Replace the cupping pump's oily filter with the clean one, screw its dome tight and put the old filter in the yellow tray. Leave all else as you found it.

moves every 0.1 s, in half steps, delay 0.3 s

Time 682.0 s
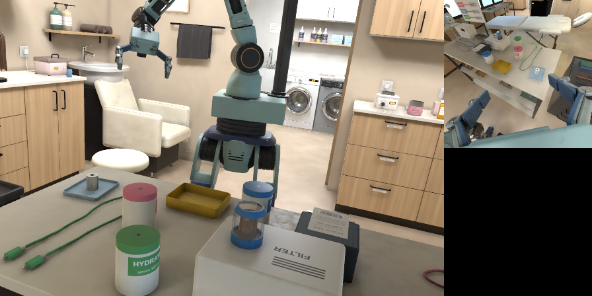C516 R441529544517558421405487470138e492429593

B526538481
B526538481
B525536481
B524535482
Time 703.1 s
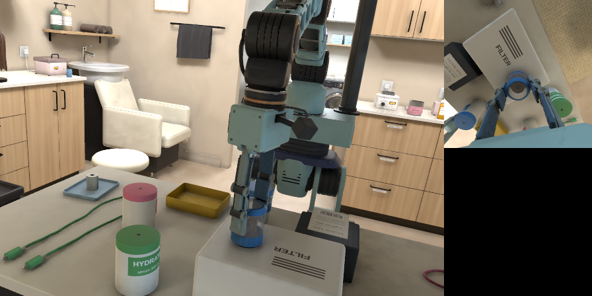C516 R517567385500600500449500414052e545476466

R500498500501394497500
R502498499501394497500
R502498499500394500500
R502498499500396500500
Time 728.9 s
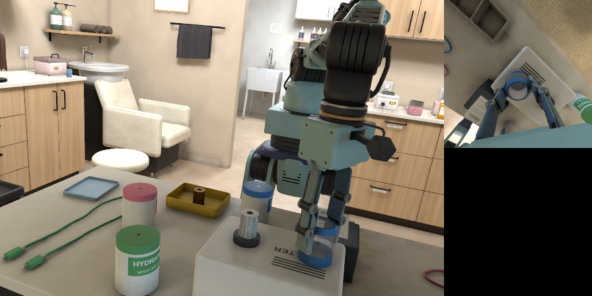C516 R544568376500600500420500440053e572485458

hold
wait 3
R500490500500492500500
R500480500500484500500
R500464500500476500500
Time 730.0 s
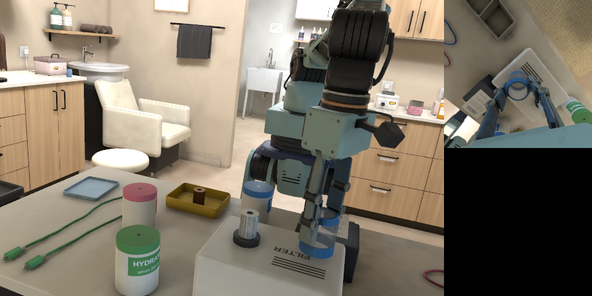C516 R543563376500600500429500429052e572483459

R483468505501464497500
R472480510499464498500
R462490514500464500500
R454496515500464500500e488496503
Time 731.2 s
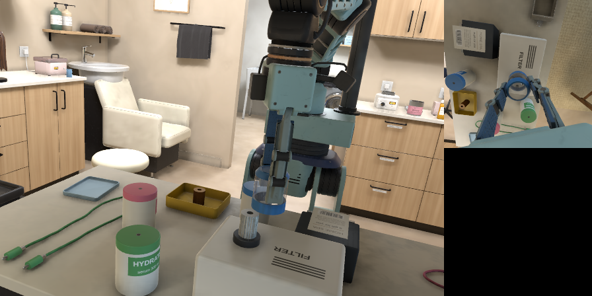C516 R522551383500600500507500400052e563477461

R496504502500486500500
hold
hold
hold
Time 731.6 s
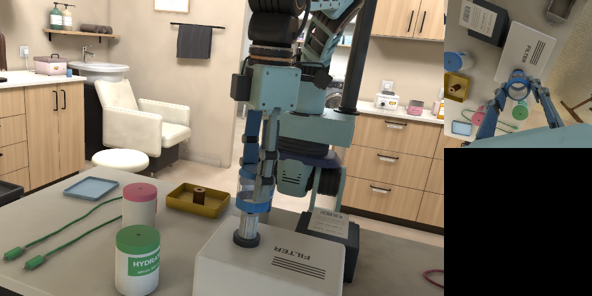C516 R517552385500600500528500404052e559477462

R500514500
R500532500
R500548500500498500500
R500554500
R500542500
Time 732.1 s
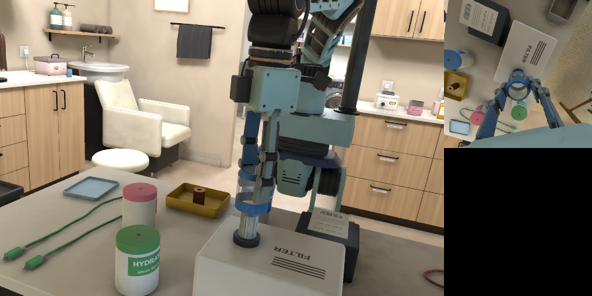C516 R517553385500600500529500404052e559477462

R500528500
R500520500
R502516499
R502508499
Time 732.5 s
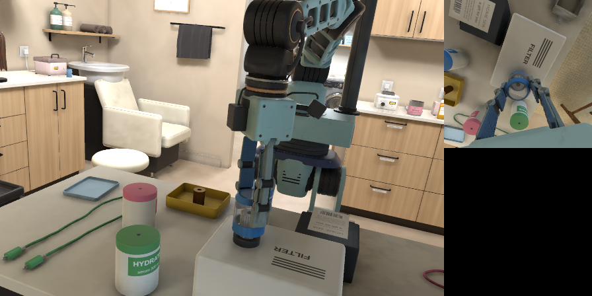C516 R517564385500600500530500404052e560480460

hold
hold
R500502500500544500500
R500504500500590500500
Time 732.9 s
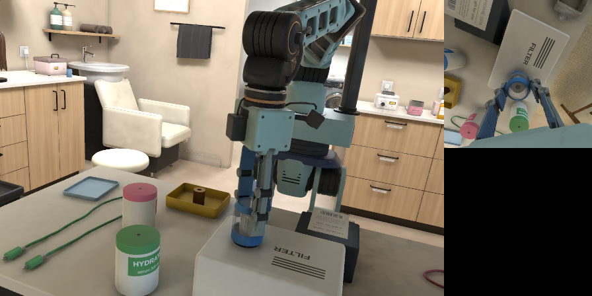C516 R517567385500600500530500404052e560481460

R500502500501606502500
R500502500501606502500
R500502500501606502500
R500502500501606502500
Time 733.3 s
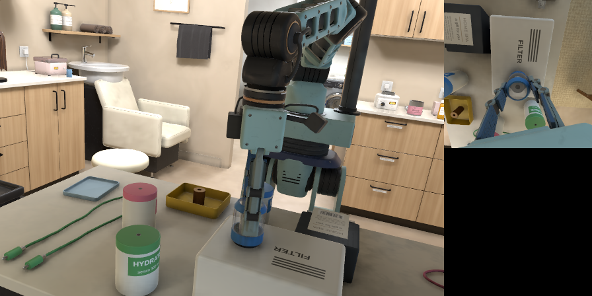C516 R517567385500600500487500401052e561482459

R500502500501606502500
R500502500501604502500
R500502500503604501500
R500502500503606501500
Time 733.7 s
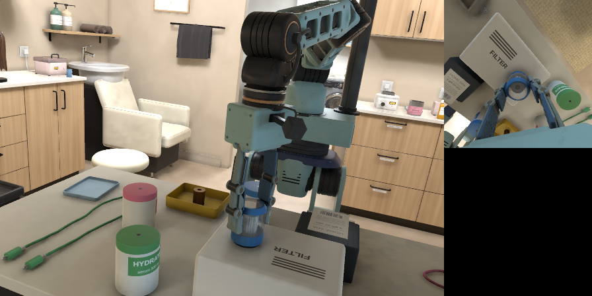C516 R517567385501600499419500441052e563484458

R500502500501604502500
R500502500501604502500
R500502500501604502500
R500502500501606502500
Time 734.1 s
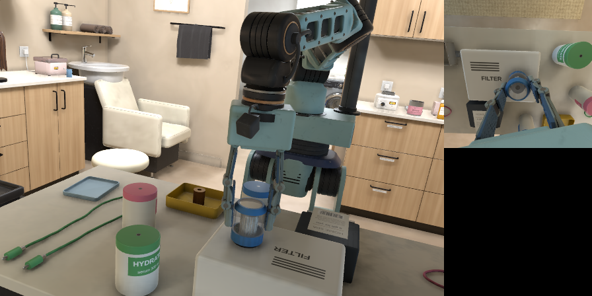C516 R517567385501600499401501516052e565487458

R500502500503604501500
R500502500503604501500
R499502498503604503500
R499502498503606503500
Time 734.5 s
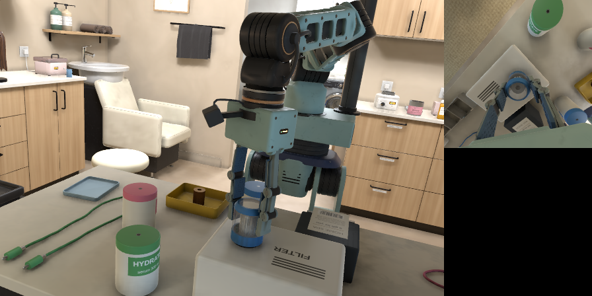C516 R517567385501600499443501582052e567488457

R499502498503604501500
R499502498503604501500
R499502498504606500500
R499500498504598500500
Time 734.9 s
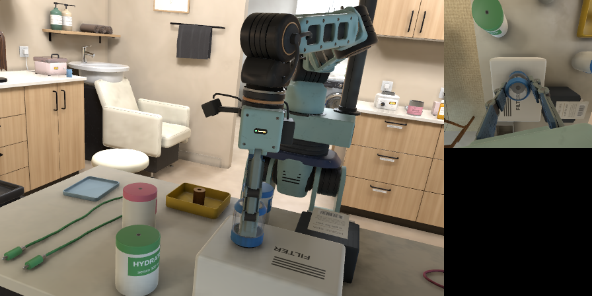C516 R517567385500600498519501598052e569490456

R499500498502560499500
hold
hold
hold
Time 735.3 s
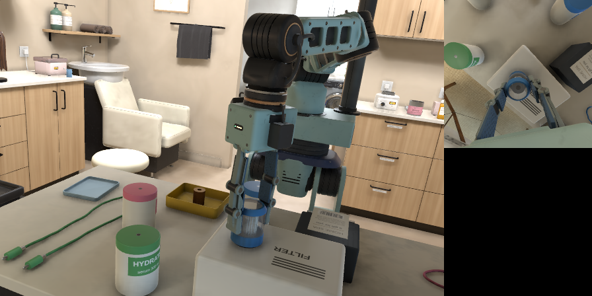C516 R517567385499600499580501560052e570493456

R499500498502500499510
hold
R499500498501498497500
hold
R500500500500476500500
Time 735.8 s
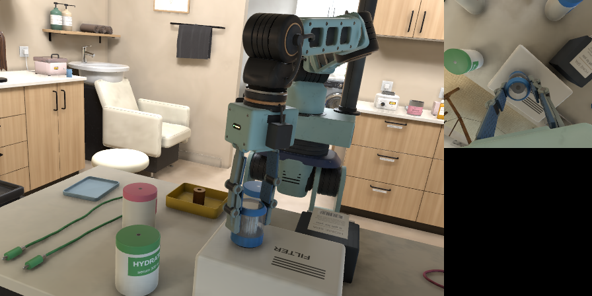C516 R517567385499600500582501557052e570493456

R500500500500434500500
R500500500499404498500
R500500500499396498500
R500500500500396500500
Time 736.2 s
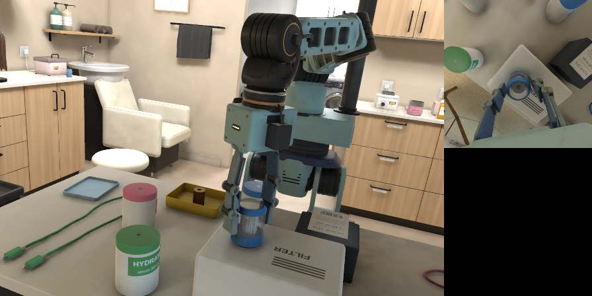C516 R517568385500600500578500563063e569493456

R500500500500396500500
R500500500500396500500
R500500500499396498500
R500498500499396498500
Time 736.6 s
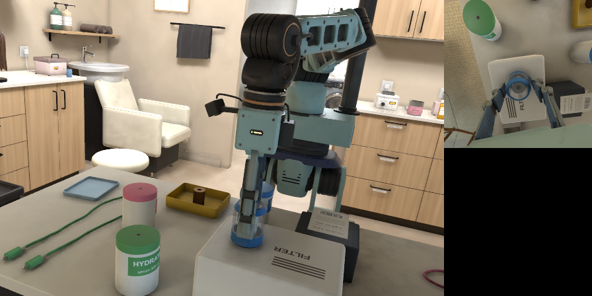C516 R517568385500600500513500599063e568491456

R500498500500394500500
R501500502500396500500
R500500500499396498500
R498500501499396498500
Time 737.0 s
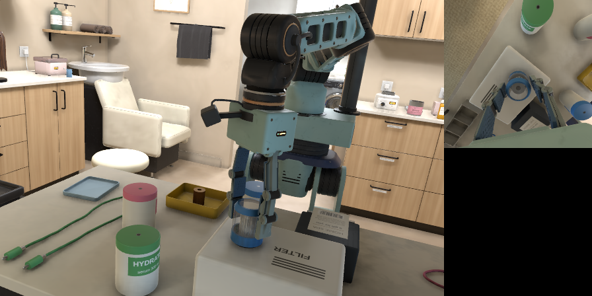C516 R517567385500600500438500578063e567489457

R500500500500396500500
R502500499500394500500
R502500499499394498500
R498500501499396498500
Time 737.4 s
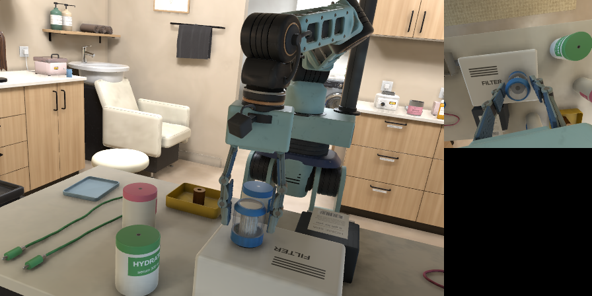C516 R516567385500600500401500510063e565487457

R498500501500396500500
R500498500500394500500
R502500499499398498500
R500500500499396498500
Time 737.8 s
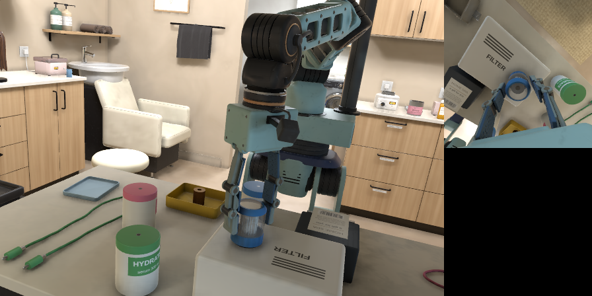C516 R517567385500600500423500436063e564485458

R500500500500396500500
R500498500500420500500
R500500500502460499500
hold
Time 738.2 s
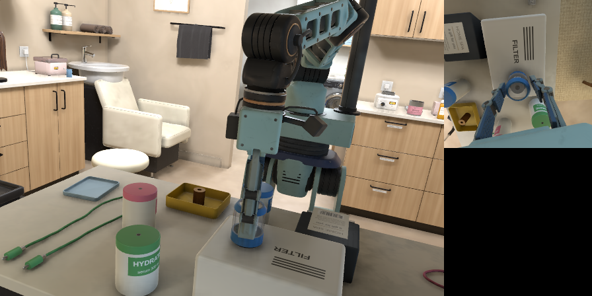C516 R517567385500600500493500400063e562483459

hold
R501500502500502500460
R501500502500502500460
R500500500500500500460
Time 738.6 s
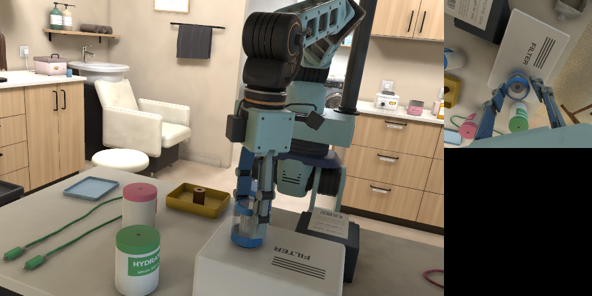C516 R517567385500600500530500405063e560482459

R500500500500500500460
R500500500500500500490
R500500500500500500490
R500500500500524500490
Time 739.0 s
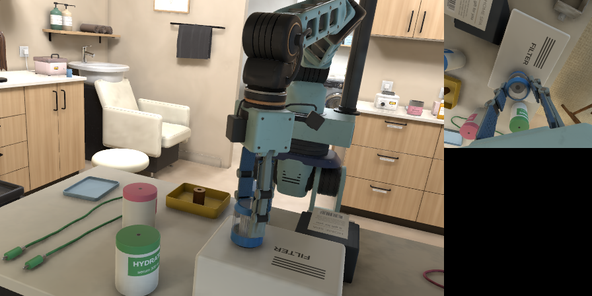C516 R517567385500600500530500404053e560482459

R500500500500566500500
R500500500501596502500
R500500500501604502500
R500500500501604502500
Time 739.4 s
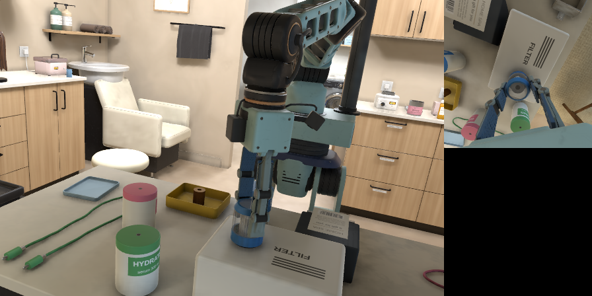C516 R517567385500600500522500403052e561482459

R500500500501604502500
R500500500502606504500
R500500500502604504500
R500500500501606502500
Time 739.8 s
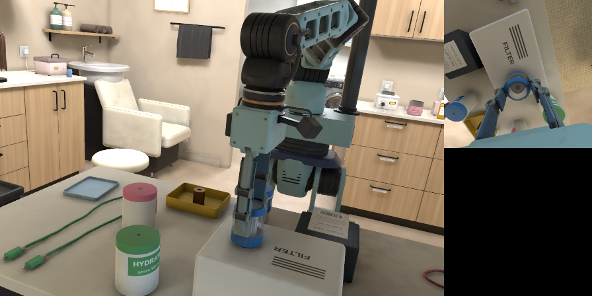C516 R517567385501600500450500414052e562484459

R500500500501606502500
R500500500502604504500
R500500500502606504500
R500500500502606504500
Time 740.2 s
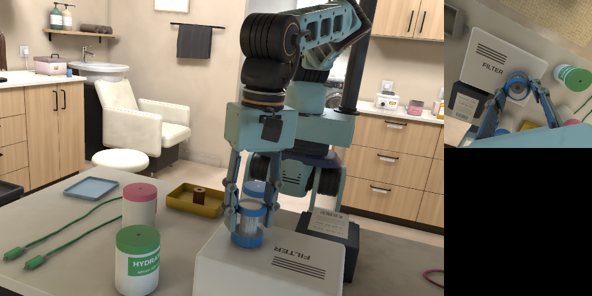C516 R517567385501600500403501476052e564486458

R500500500502604504500
R500500500503604503500
R500500500503602503500
R500500500503604503500
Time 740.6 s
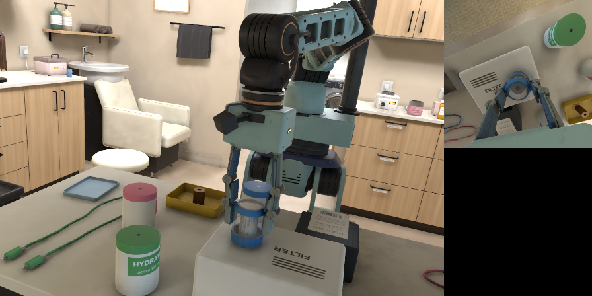C516 R517568385501600499415501553052e566488457

R502500499503604503500
R501500497505604502500
R501498497504604500500
R499498498504606500500
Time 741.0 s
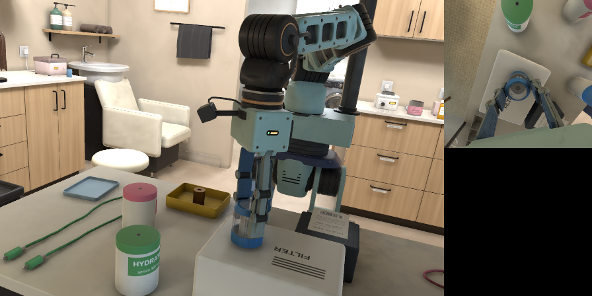C516 R517568385501600498480502598052e568490456

R499498498504606500500
R499498498502580499500
R499498498502536499500
hold
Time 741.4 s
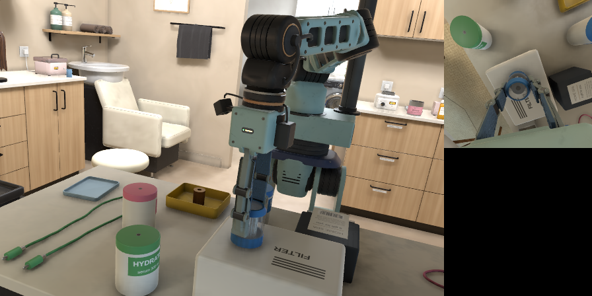C516 R517568385500600499556501583052e570492456

hold
R500500500500500500500
hold
hold
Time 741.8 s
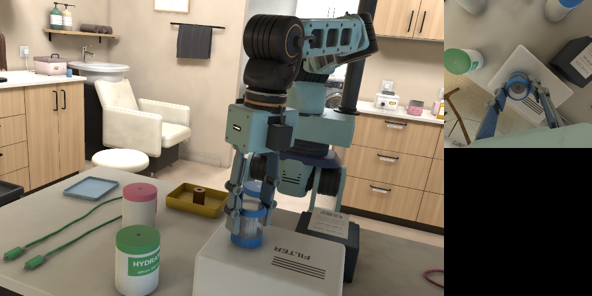C516 R517568385499600500582501557052e570493455

hold
R500500500500500500510
hold
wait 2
R500500500500496500500
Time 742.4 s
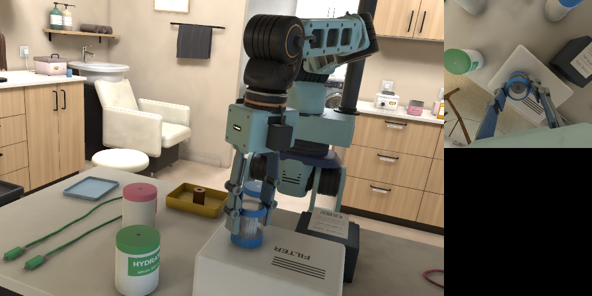C516 R517568385499600500582501557058e570493456

R499500498501464497500
R499498498501422497500
R497498499499400498500
R500500500499394498500
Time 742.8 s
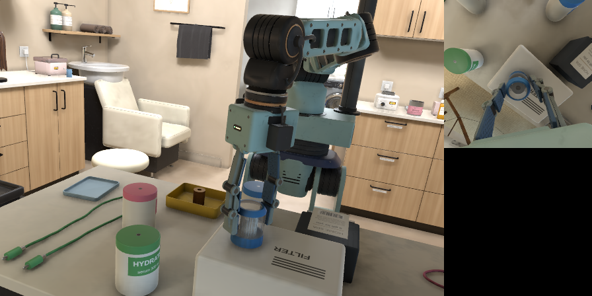C516 R517568385499600500579501561063e570493456

R500500500499396498500
R500500500500396500500
R501500502500396500500
R500500500500394500500
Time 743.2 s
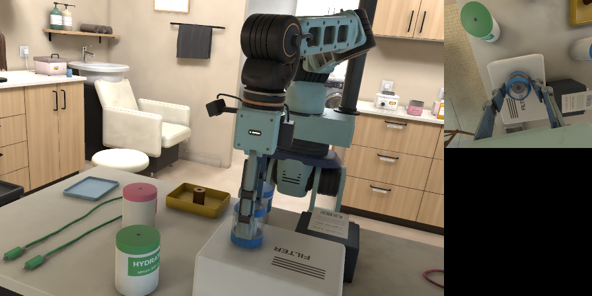C516 R517568385500600500517500599063e568492456

R500500500499396498500
R502500499499396498500
R500500500500396500500
R500500500500398500500
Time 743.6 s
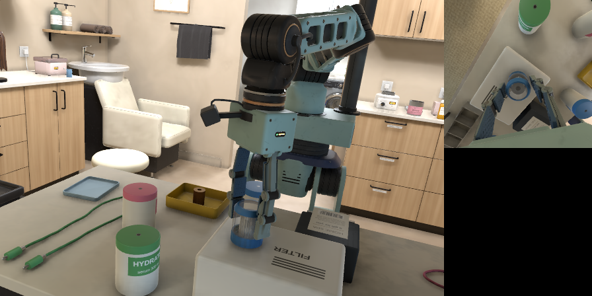C516 R516568385500600500441500581063e567490456

R500500500499396498500
R500500500499394498500
R500500500500396500500
R500500500500396500500
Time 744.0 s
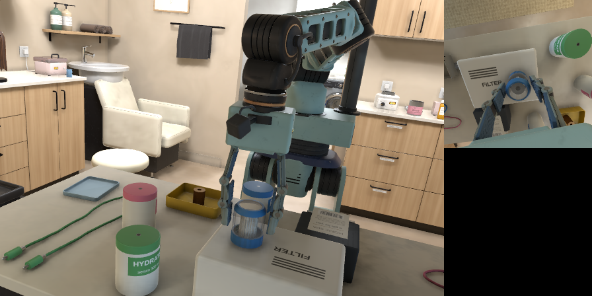C516 R517568385500600500401500514063e566488457

R501500502499396498500
R501500502499394498500
R500500500500396500500
R499500498500398500500
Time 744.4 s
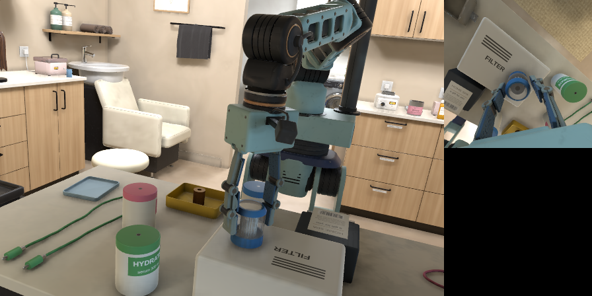C516 R517568385500600500421500438063e564486458

R500500500501396497500
R500500500501396497500
R500500500500432500500
R500500500500472500500
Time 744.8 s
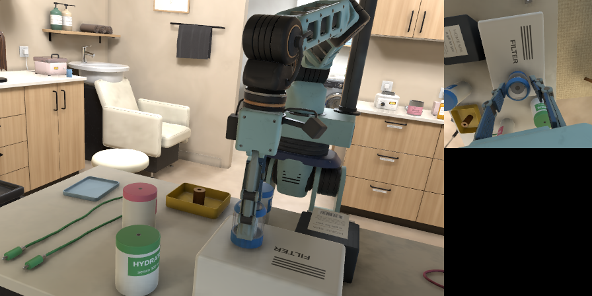C516 R517568385500600500489500401063e562484459

hold
R500500500500500500460
R502500499500502500460
R502500499500502500460
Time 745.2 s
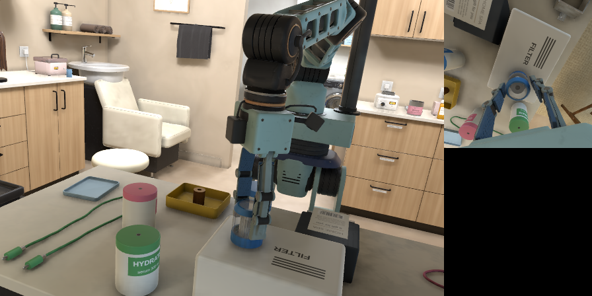C516 R516568385500600500530500405063e561483459

R500500500500500500460
R500500500500500500490
R500500500500500500490
R500500500500504500490
